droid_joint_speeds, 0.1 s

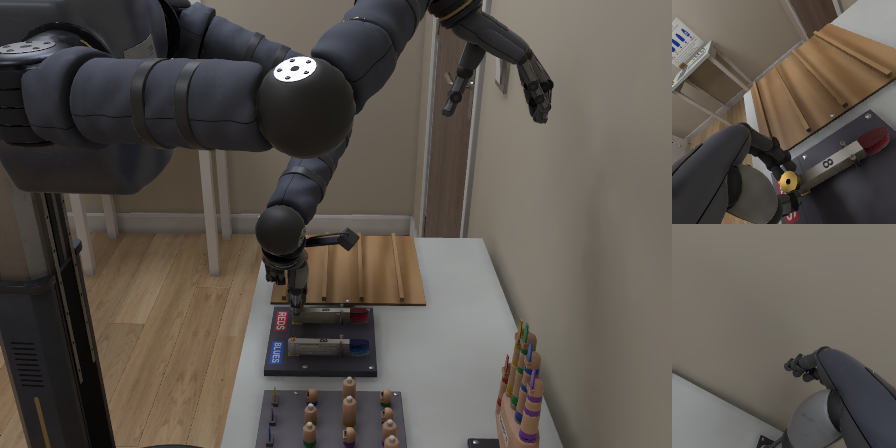R joints 93 21 -70 90 -122 95 -119, 608 -51 425, 0 0 -100, 100 0 0, 96, tips 15 -12 123, 21 106 124, 4 106 125, -13 107 122, -28 104 102. L joints 70 0 -116 97 78 -104 -160, 324 34 48, 0 1 -100, 8 -100 -1, 18, tips 16 -29 125, 24 -63 126, 6 -62 125, -10 -43 56, -22 -42 51. Torso joints 771. Camera 449 -951 699, -5 89 -45, 100 6 0

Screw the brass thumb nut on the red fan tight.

[0.01, 0.00, 0.01, -0.01, 0.01, 0.00, -0.01, 0.00, 0.000, 0.000, 0.000, 0.000, 0.000, 0.000, 0.000, 0.000, 0.000, 0.000, 0.000, 0.000, 0.000, 0.000, 0.000, -0.19, 0.21, 0.46, -0.43, 0.65, 0.05, 1.03, 0.77, 0.001, 0.016, 0.002, 0.002, -0.015, 0.002, 0.000, -0.018, 0.002, 0.000, 0.000, 0.000, 0.000, 0.000, 0.000, -0.006]
